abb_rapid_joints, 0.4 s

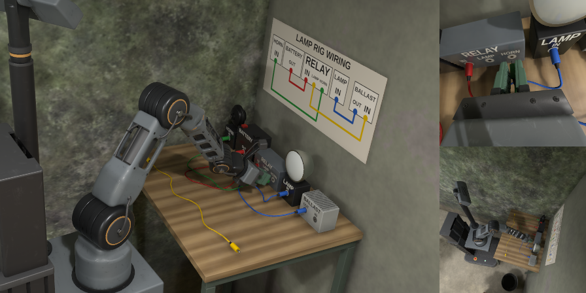R joints -14 29 111 47 -26 147, 636 77 50, 86 -13 -50, -14 -99 1, 13. Torso joints 402. Base. Camera -415 -1026 951, 54 69 -47, 81 -57 10
MoveAbsJ [-13.6,29.4,111.1,47.3,-26.1,146.9], vmax, fine, tool0;
g_MoveTo 12.6;
Set_torso [401.6];
Set_base [0.0,0.0,0.0];

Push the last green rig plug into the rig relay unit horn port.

MoveAbsJ [-13.0,31.0,108.2,48.2,-24.9,145.4], vmax, fine, tool0;
g_MoveTo 0.1;
